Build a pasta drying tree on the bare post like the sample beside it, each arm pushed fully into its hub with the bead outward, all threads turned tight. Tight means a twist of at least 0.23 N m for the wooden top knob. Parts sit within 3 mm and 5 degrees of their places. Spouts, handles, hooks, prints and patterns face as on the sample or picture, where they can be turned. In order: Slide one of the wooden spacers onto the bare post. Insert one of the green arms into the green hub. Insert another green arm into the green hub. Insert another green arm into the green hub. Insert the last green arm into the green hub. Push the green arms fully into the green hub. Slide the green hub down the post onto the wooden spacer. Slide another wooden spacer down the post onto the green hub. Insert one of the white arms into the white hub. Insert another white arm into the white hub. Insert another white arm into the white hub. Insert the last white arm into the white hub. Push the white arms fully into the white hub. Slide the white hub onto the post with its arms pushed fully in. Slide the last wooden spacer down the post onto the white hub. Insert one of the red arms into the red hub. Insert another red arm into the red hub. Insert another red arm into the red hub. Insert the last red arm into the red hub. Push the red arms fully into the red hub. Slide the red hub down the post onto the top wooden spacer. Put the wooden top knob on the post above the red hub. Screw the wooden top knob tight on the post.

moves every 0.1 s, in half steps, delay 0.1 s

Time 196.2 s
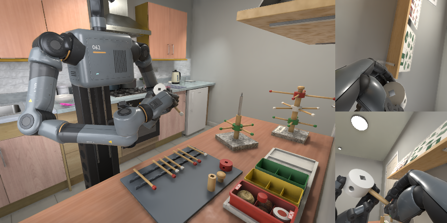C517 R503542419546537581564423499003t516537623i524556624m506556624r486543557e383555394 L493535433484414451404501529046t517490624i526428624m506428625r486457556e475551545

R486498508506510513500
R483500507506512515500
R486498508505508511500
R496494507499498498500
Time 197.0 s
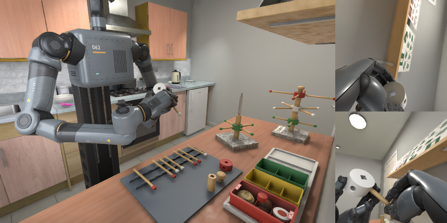C517 R503542420545537581562421501003t516537623i524556624m506555624r486543557e383555393 L493534434484414451404501529046t517490624i526428624m506428625r486457556e475551545

R503486510497486484500 Lt502454487i499518495
R496490507501496498500
R490498507505506509500
R485502506505512517500
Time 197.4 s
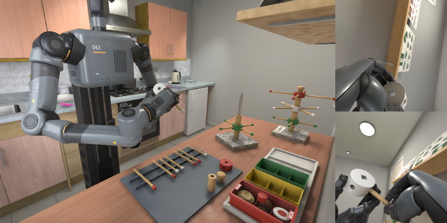C517 R504541420544536582558419504003t516537623i524556624m506555624r486543557e386555393 L493534434484414451404502529046t516490624i526428624m506428625r486457556e475551545

R485502504505512517500e462502507
Re481502507
R499496504501498498500
R504498501
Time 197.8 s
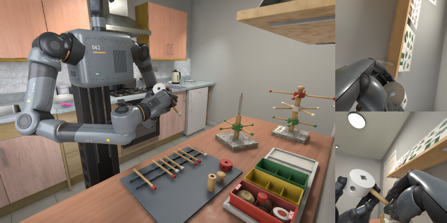C517 R502542420547538580565424498003t517537623i524556624m506555624r486543557e381555394 L493534434484414451404501529046t517490624i526428624m506428625r486457556e475551545

R508500498499496496500
hold
hold
hold
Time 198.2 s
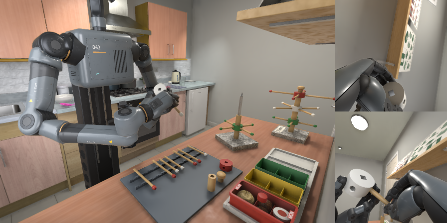C517 R504543420546537581564423499003t517537623i524556624m506555624r486543557e383555394 L494535433484414451404501529046t515490623i526428624m506427625r486457556e475551545

R500500500t506529487i499484493m500487493
Rt502510497i500495498m500495498
R502500499t500499500i500501500m500501500 Lt506455487
Rt500499500i500501500m500501500
